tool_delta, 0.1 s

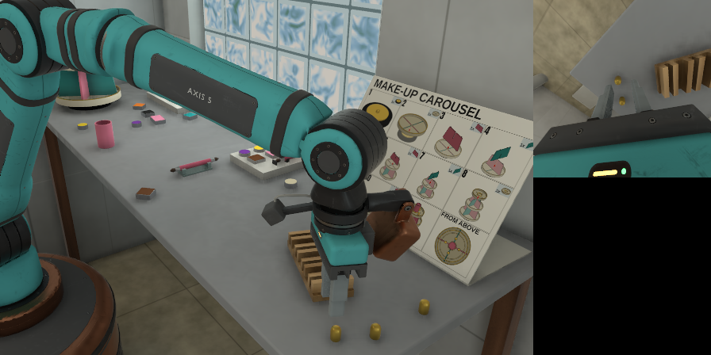R 93 450 555, 0 100 0, -14 0 99, 31. Base. Camera 516, 0 43 90, 100 0 0

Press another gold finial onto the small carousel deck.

R495489510501500500500 B500500500
